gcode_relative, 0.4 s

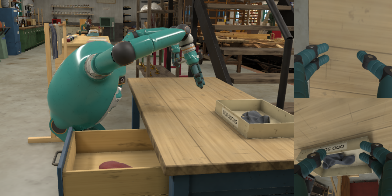R 570 -324 972, 38 -7 -92, 3 100 -7, 60, tips 0 -39 145, 12 38 147, -12 37 147. L 453 501 932, 14 9 -99, 32 -95 -4, 50, tips 0 34 145, 12 -33 147, -12 -33 146. Base. Camera 484 -1645 1240, -11 96 -25, 99 12 2

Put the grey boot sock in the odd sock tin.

M2
